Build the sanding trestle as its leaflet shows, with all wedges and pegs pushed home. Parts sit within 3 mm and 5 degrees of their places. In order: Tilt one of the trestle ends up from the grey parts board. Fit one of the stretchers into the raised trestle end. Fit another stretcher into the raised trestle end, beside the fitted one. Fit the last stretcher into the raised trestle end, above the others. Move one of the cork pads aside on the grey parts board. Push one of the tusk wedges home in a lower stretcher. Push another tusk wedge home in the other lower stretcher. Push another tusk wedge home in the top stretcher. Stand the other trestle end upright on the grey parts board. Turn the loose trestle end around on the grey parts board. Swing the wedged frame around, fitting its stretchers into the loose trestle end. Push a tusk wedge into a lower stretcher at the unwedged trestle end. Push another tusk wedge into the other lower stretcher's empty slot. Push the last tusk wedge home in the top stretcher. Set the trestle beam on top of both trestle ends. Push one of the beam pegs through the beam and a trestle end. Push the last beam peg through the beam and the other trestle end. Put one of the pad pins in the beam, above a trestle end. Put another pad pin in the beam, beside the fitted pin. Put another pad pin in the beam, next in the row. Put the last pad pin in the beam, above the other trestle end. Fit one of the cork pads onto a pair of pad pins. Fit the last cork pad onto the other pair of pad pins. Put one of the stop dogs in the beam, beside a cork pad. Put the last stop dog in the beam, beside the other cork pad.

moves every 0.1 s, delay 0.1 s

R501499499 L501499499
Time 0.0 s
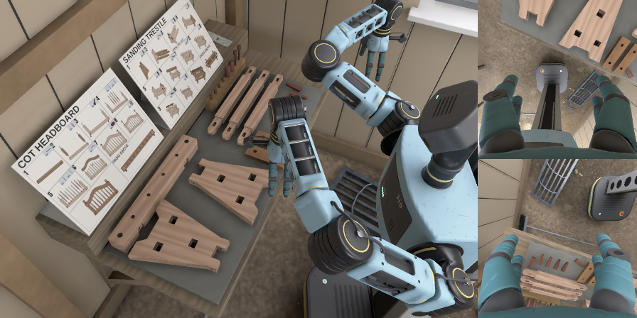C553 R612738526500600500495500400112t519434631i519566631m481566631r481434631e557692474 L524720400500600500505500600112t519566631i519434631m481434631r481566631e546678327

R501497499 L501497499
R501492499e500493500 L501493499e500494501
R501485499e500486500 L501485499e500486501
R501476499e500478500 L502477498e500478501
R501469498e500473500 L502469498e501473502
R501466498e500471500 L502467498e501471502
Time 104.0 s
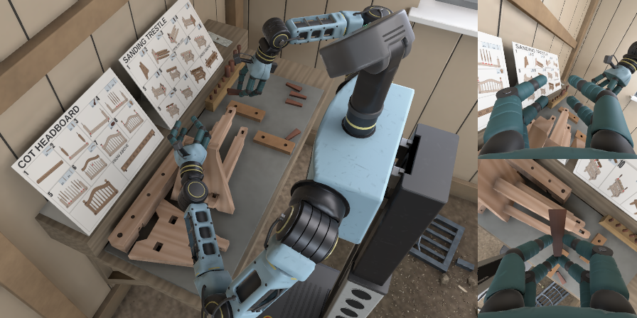C553 R503729484461592490477501597012t518486630i519515630m481507630r481495630e599685506 L464718440487489599593464508030t519523631i519477631m481477631r481523631e493731311

R493491493500497502500 L525490530504494474500e461470529
L527497530502495474500e477485534
L530503530500497474500e489498536
L531507530500498474500e498505537
L532511529499499473500e504511536
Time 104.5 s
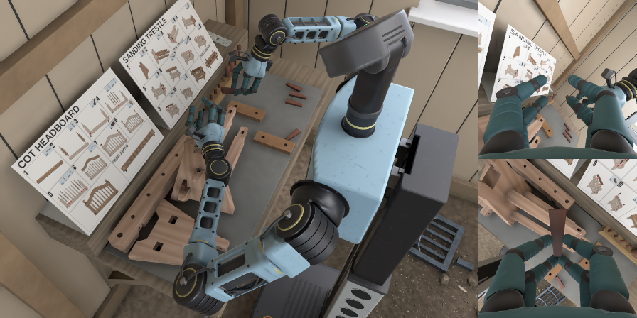C553 R500726482460591489473500596012t518486630i519515630m481507630r481495630e594692506 L473715453477490597574434511030t519523631i519477631m481477631r481523631e478721322

L533513528500500473500e509514536
L533515528500500473500
R501499498 L532514526500500475500
L524510519500500482500
hold
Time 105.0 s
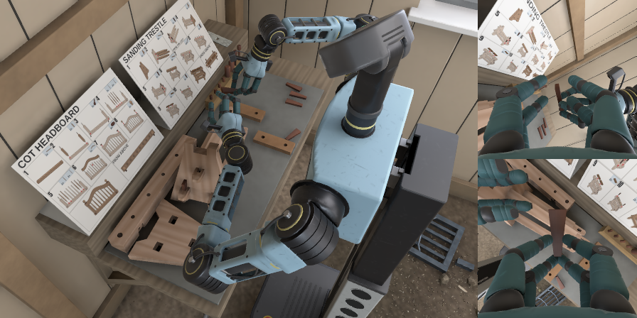C553 R500726482460591489473500596012t518486630i519515630m481507630r481495630e594692506 L486721465474499597544411511030t519523631i519477631m481477631r481523631e483727337

hold
hold
hold
hold
hold
hold
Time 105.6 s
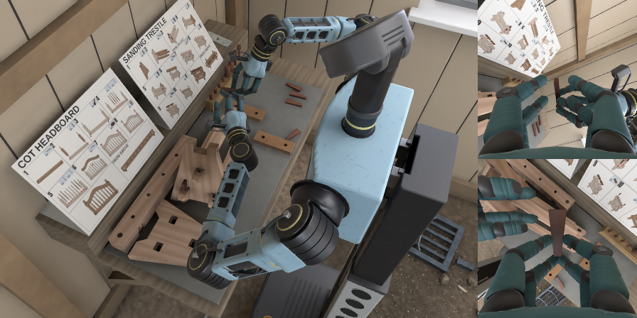C553 R500726482460591489473500596012t518486630i519515630m481507630r481495630e594692506 L488722466474500597541409511030t519523631i519477631m481477631r481523631e484728339

hold
R501500498
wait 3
L497499507497498495500
R501499499 L494499516494497491500
L493499523494497491500
L493500525
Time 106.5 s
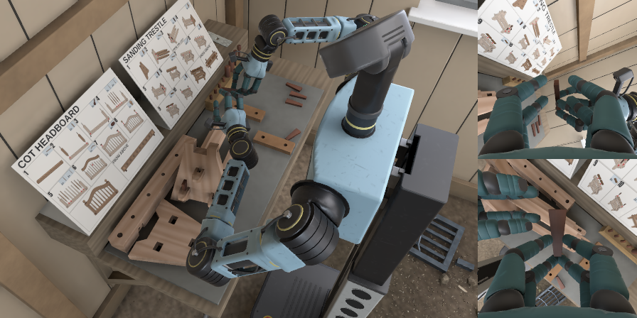C553 R500726481460591489473500596012t518486630i519515630m481507630r481495630e595692506 L487722468473503596538408513030t519523631i519477631m481477631r481523631e483727341

L495500518498499497500
hold
hold
L500499499
hold
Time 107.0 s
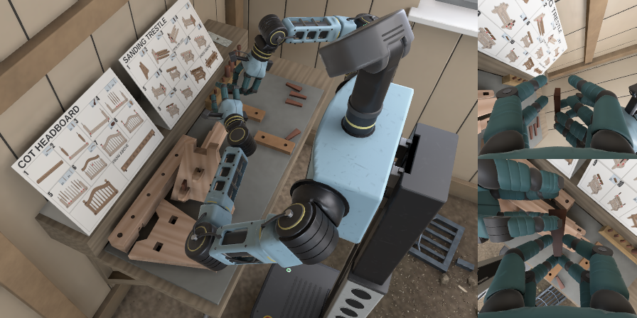C553 R500726482460591489473500596012t518486630i519515630m481507630r481495630e595692506 L485722475472508596532407517030t519523631i519477631m481477631r481523631e482725348

hold
Lt500492500i500508500m500507500r500492500
Lt500485500i500509501m500516495r500484495
Li500509501m500517494r500483494
Li500510500m500517493r500483493
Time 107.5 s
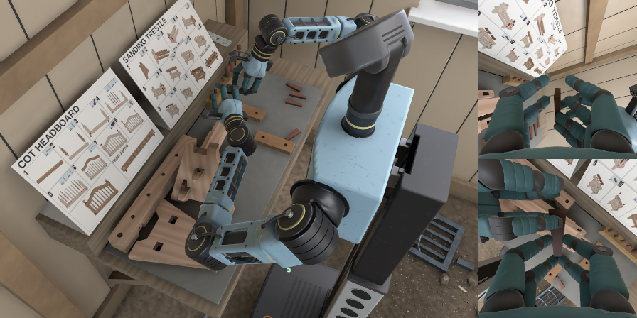C553 R500726482460591489473500596012t518486630i519515630m481507630r481495630e595692506 L485722475471508596532407517018t519516631i519482632m481483630r481516630e482724348

Lm500516492r500484492
Li500505499m500516492r500484492
hold
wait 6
Rt500503499i500494498m500494497r500506497
Rt500501500i500501500m500499500r500499500
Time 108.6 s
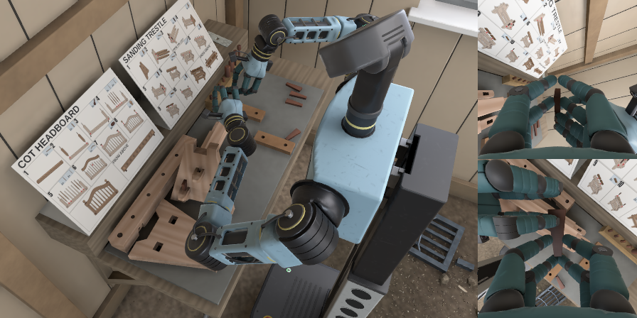C553 R500726482460591489473500596012t518486630i519515630m481507630r481495630e595692506 L485722475471508596532407517000t519508631i519492631m481490628r481511628e482725348

Rt500498500i500502500m500502500r500498500 L500499497
Rt500496500i500504500m500504500r500496500
Rt500490500i500509500m500515500r500486500
Rt500490500i500508500r500485500
Rt500495500i500503500 L501499499
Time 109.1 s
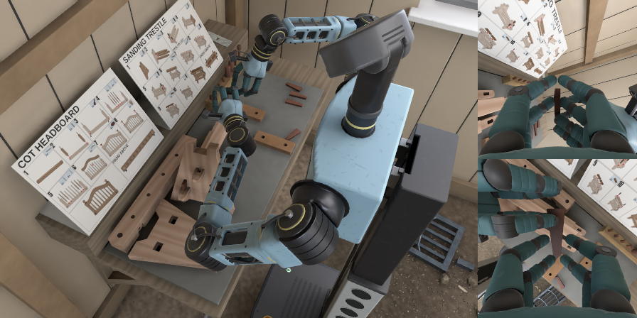C553 R500726482460591489473500596030t518477630i519523631m481518631r481483631e595692506 L484722475471508596532407517000t519508631i519492631m481490628r481510628e482724348

Rt500500501m500505500
Rr500497500
hold
R507494502500501500500
R519484509500503498500
R531486518500506496500 L500502493501501502500
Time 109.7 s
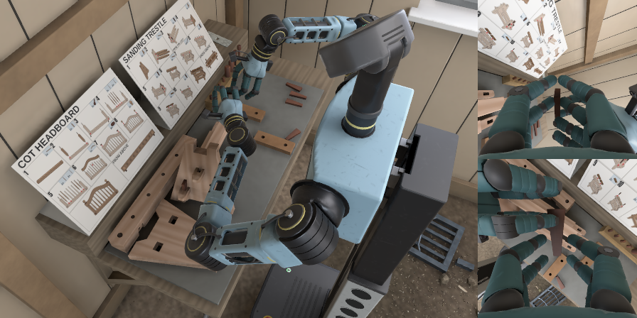C553 R501725482459591489474500597030t518477631i519523631m481523631r481477631e597689506 L484722475472508596532407517000t519508631i519492631m481490628r481510628e482724348

R540501527500510493500 L499505483502502505500
R543519533500513491500e533421482 L501502469503504510500
R544530536500514490500e524439481 L505491454505506516500
R544535539500515490500e517456482 L509481445506508521500
R545538540500515489500 L511478441506509523500
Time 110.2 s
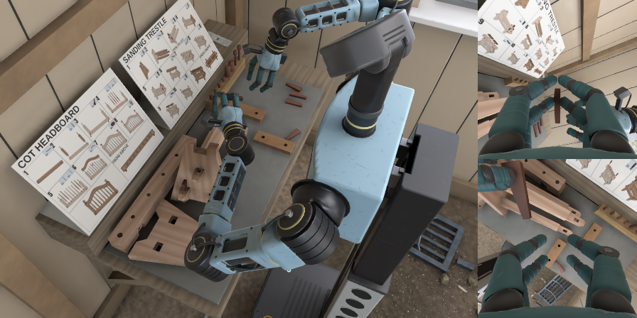C553 R514728492466594493486502599029t518477631i519523631m481523631r481477631e608665502 L485722468474503597541410514000t519508631i519492631m481490628r481510628e481726340

R545540540500516489500 L510481441506510524500
R544541539500515489500 L508488442505511525500
R543543539500515490500 L505495444505511525500
R542544539500514490500 L503502446504512525500
R541545538500514491500 L502507449502513525500
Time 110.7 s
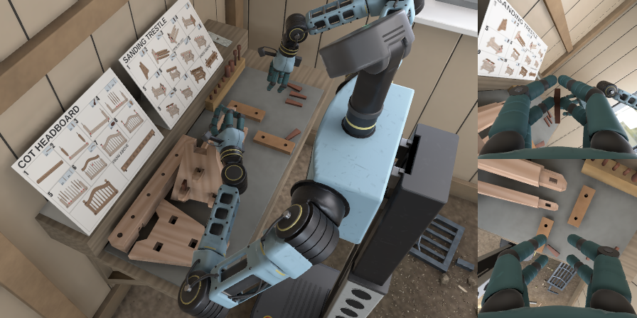C553 R532745510479598498508504600029t518477631i519523631m481523631r481477631e610657498 L488715444489489599570429500000t519508631i519492631m481490628r481510628e484723311

R539545537500514491500 L501513450500513525500
R538546536500514491500 L498518450499512525500
R537547536500513492500 L495522450500511525500
R537548537500513492500 L492526452500510525500
R538548537500513492500 L488534457500510525500
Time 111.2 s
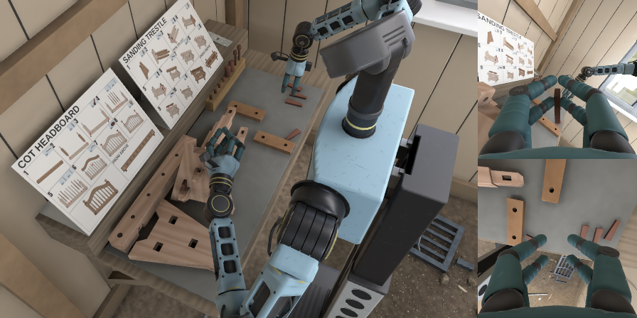C553 R547763525490600499527503596029t518477631i519523631m481523631r481477631e608663501 L488721425510490599588455487000t519508631i519492631m481490628r481510628e509733297

R535549534500513492500 L484544464499509525500
R530552528500511493500 L479555471499508525500
R522546520501508495500 L476562479498507524500
R513532510 L475568485497506523500
R506516504501502498500 L479564495497505519500
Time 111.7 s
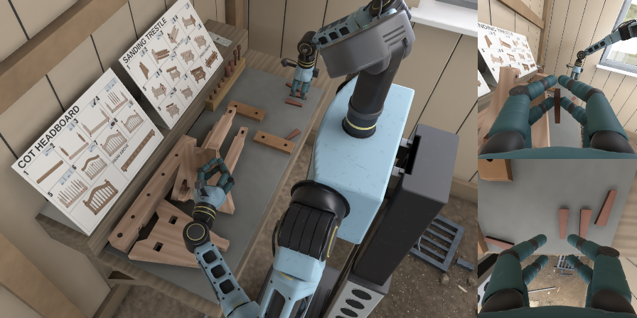C553 R559781536499600499540501591029t518477631i519523631m481523631r481477631e606675504 L483737413522497597596483478000t519508631i519492631m481490628r481510628e514734297

L489553507497503513500
L497537515498502508500
L502521515
L502510509
L502504503
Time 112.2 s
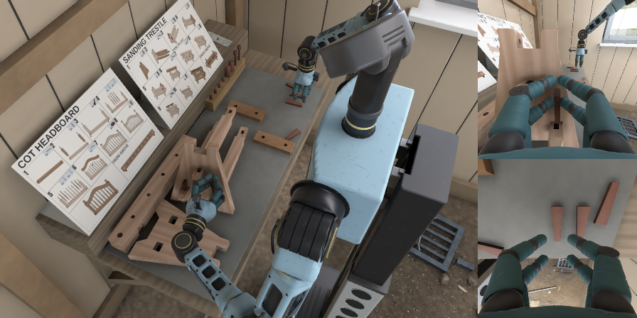C553 R560785538500600500542500591029t518477631i519523631m481523631r481477631e606678504 L478757416527504596596499473000t519508631i519492631m481490628r481510628e513739307

R500499498
hold
hold
hold
hold
hold
